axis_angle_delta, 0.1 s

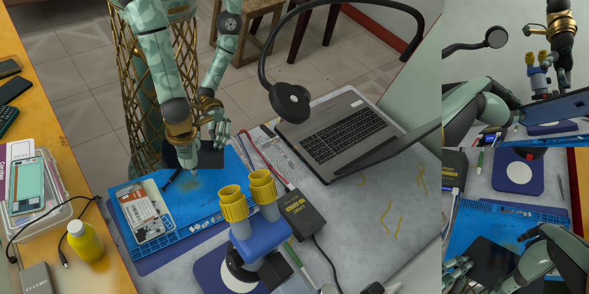R 433 -119 904, -41 51 -75, 63 -44 -64, 60, tips 12 -10 103, 13 89 103, 5 36 62. L 412 -44 869, 72 -57 -40, -63 -30 -72, 0, tips 10 -34 104, 18 -41 104, 6 -46 105. Camera 798 -366 1534, -45 40 -80, 54 83 11

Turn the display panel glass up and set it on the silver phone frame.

right position: -0.8 0.5 -1.7; rotation: 0.77 0.01 -0.64 1.9; gripper: 6.1; thumb: 0.0 0.0 0.0; index: 0.0 0.0 0.0; middle: 0.0 0.0 0.0
left position: 0.0 0.0 0.0; rotation: -0.83 -0.56 -0.02 0.1; thumb: 0.9 -2.9 -1.6; index: -0.2 1.8 -1.0; middle: -0.2 1.4 -0.9
